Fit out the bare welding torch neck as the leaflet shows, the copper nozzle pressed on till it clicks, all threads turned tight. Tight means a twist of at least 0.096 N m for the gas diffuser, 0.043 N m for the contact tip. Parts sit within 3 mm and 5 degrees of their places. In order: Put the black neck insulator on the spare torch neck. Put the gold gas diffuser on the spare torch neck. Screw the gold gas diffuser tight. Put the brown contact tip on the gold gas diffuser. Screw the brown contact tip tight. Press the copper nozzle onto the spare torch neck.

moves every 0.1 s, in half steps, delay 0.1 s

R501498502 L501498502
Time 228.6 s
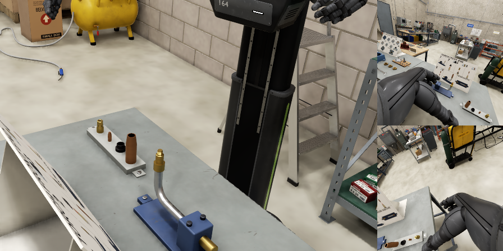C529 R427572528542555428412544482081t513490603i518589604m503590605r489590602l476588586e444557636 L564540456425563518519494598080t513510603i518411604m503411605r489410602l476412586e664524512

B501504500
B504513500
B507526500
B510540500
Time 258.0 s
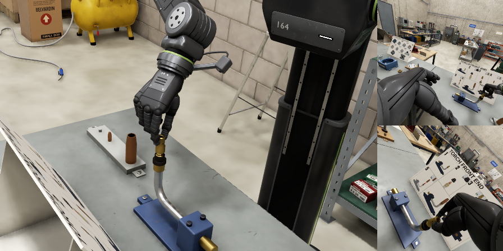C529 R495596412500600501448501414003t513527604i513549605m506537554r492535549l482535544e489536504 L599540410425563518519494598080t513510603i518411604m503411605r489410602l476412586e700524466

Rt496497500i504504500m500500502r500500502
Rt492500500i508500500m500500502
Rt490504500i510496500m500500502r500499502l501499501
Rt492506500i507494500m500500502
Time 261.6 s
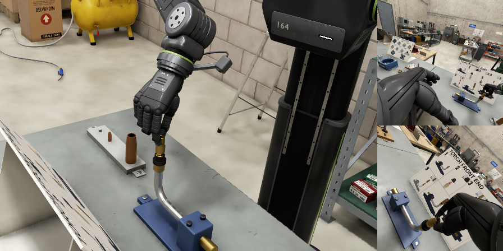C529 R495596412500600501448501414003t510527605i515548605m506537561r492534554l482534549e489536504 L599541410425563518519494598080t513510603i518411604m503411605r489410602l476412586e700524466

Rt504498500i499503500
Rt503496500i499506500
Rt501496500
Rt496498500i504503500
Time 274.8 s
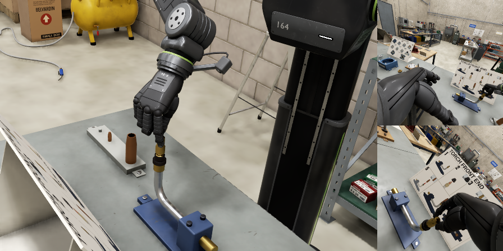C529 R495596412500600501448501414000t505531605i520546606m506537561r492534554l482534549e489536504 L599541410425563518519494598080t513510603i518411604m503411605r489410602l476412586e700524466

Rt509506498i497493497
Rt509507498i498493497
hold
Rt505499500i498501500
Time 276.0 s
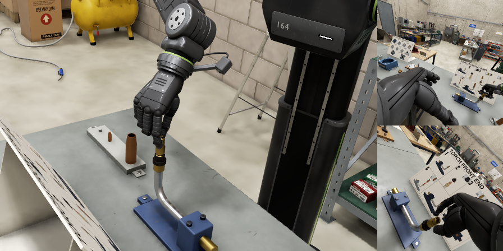C529 R495596412500600501448501414005t503526605i523550605m506537561r492534554l482534549e489536504 L599541410425563518519494598080t513510603i518411604m503411605r489410602l476412586e700524466

Rt506509499i496491498
Rt508509498i495491497
Rt508505499i496494498
hold
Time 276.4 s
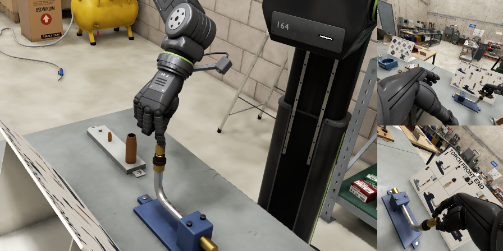C529 R495596412500600501448501414000t504532604i522545605m506537561r492534554l482534549e489536504 L599541410425563518519494598080t513510603i518411604m503411605r489410602l476412586e700524466

Ri496495497
Rt508505499
Rt509505498i496494497
Ri496494498
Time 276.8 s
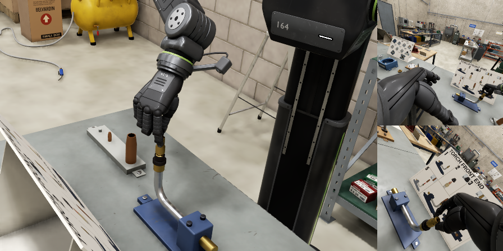C529 R495596412500600501448501414000t505531605i519547605m506537561r492534554l482534549e489536504 L599541410425563518519494598080t513510603i518411604m503411605r489410602l476412586e700524466

Rt509506498
hold
hold
Rt505498500i499502500
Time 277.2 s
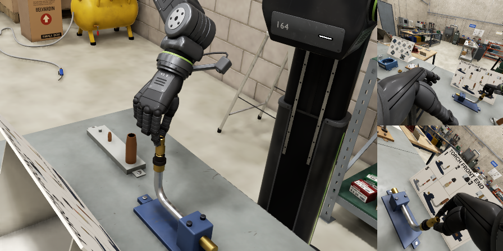C529 R495596412500600501448501414002t510528605i514549605m506537561r492534554l482534549e489536504 L599540410425563518519494598080t513510603i518411604m503411605r489410602l476412586e700524466

Rt504495500i498505500
Rt503495500i499505500
Rt498497500i503503500
Rt492501500i508499500
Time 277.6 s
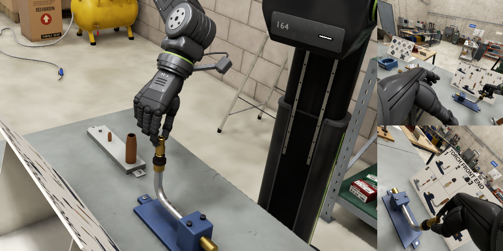C529 R496596412500600501448501414009t513523605i513553605m506537561r492534554l482534549e489536504 L600541410425563518519494598080t513510603i518411604m503411605r489410602l476412586e700524466

Rt489504500i510496500
Rt491506500i508494500
Rt497507500i502494499
Rt504509499i497492498
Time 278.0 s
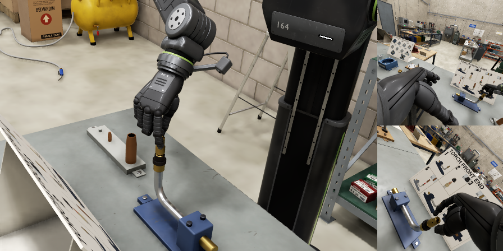C529 R495596412500600501448501414005t503526605i523550606m506537561r492534554l482534549e489536504 L599541410425563518519494598080t513510603i518411604m503411605r489410602l476412586e700524466

Rt508509498i495491497
Rt508505499i496494498
hold
Rt508504500i497495498
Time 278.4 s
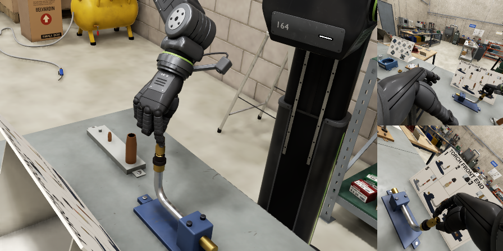C529 R495596412500600501448501414000t504532604i521546605m506537561r492534554l482534549e489536504 L599541410425563518519494598080t513510603i518411604m503411605r489410602l476412586e700524466

Rt508505499i497494498
Ri496494497
Rt509505498i496494497
Rt509506498
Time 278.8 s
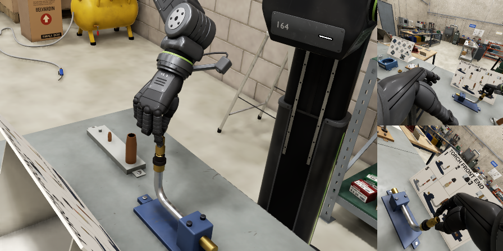C529 R495596412500600501448501414000t506530604i518547605m506537561r492534554l482534549e489536504 L599541410425563518519494598080t513510603i518411604m503411605r489410602l476412586e700524466

Ri498493497
Rt508508498
Rt505499500i498501500
Rt505496500i499504500
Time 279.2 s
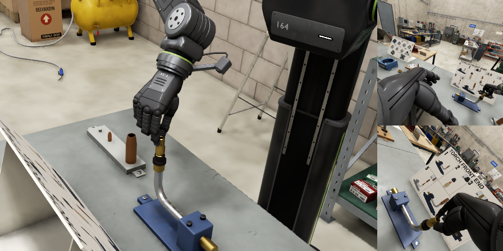C529 R495596412500600501448501414002t510528605i514548605m506537561r492534554l482534549e489536504 L599540410425563518519494598080t513510603i518411604m503411605r489410602l476412586e700524466

Rt504495500i499505500
Rt500496500i502504500
Rt493499500i506501500
Rt489503500i510497500
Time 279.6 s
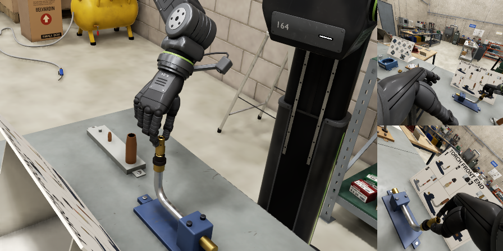C529 R496596412500600501448501414009t513523605i513553605m506537561r492534554l482534549e489536504 L600541410425563518519494598080t513510603i518411604m503411605r489410602l476412586e700524466

Rt489506500i509495500
Rt495507500i505494500
Rt502508499i499493499
Rt507509499i495491498
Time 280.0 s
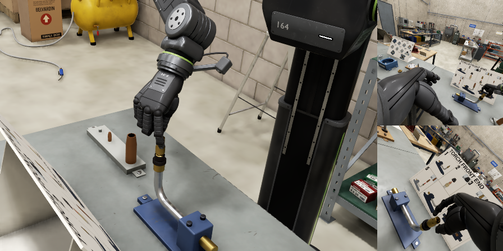C529 R495596412500600501448501414001t502529605i524548605m506537561r492534554l482534549e489536504 L599541410425563518519494598080t513510603i518411604m503411605r489410602l476412586e700524466

Rt508508499i495491498
Rt507504499i496494498
Rt508504499
Ri497495497
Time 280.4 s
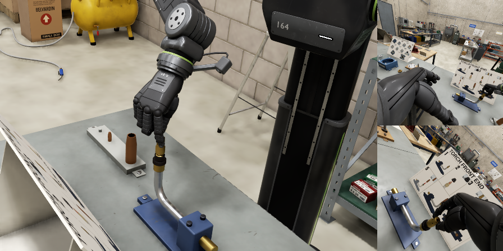C529 R495596412500600501448501414000t504532605i521545606m506537561r492534554l482534549e489536504 L599541410425563518519494598080t513510603i518411604m503411605r489410602l476412586e700524466

Rt508505499i496494497
Rt508505498
Rt509506498i497493497
Rt509507498i498493497
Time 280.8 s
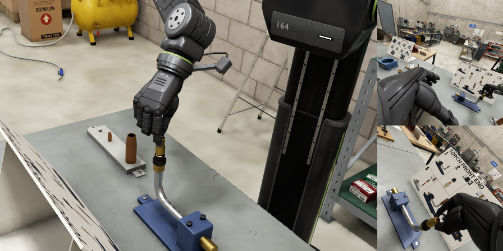C529 R495596412500600501448501414000t507529604i517548605m506537561r492534554l482534549e489536504 L599541410425563518519494598080t513510603i518411604m503411605r489410602l476412586e700524466

hold
hold
Rt505497500i499503500
Rt504494500i498505500
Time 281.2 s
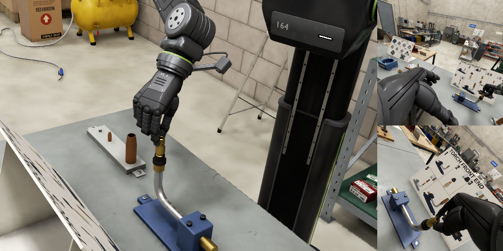C529 R495596412500600501448501414002t510528605i514548605m506537561r492534554l482534549e489536504 L599540410425563518519494598080t513510603i518411604m503411605r489410602l476412586e700524466

Rt502495500i499505500
Rt497498500i504503500
Rt491502500i509499500
Rt489505500i510496500
